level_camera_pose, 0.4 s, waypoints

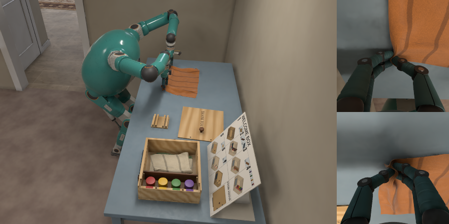R 12 1065 1584, 2 100 0, 15 0 99, 0, tips 0 -4 142, 12 8 145, -12 8 145. L 51 1064 1866, 1 100 2, -13 2 -99, 0, tips 0 5 143, 12 -7 145, -12 -7 145. Base. Camera 1090, 2 63 77, 100 -4 0
R503766646502600500515500599000t500500500i500500500m500500500 L513766717501600502487502401000t500500500i500500500m500500500 B500500500

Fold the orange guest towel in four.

R502767646500600500516500599000t500513493i500488494m500487494 L512767717500600503487503401000t500486492i500512494m500512494
